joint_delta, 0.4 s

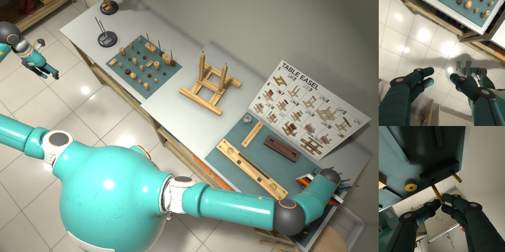R joints 49 117 -77 76 -69 93 -80, 124 -704 98, -69 5 -72, -49 -77 41, 0, tips 0 -10 145, 12 8 147, -12 6 145. L joints 81 121 -37 110 -59 104 -67, 341 441 302, 0 0 -100, 0 -100 0, 30, tips 0 25 146, 12 -23 147, -12 -23 147. Torso joints 416. Base. Camera 22 -297 1102, 33 13 -93, 32 -95 -2

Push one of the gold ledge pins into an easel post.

R540555559613552491575500t500504498i500495498m500500500 L500500500500500500500499t500501500i500500500m500500500 B500500500
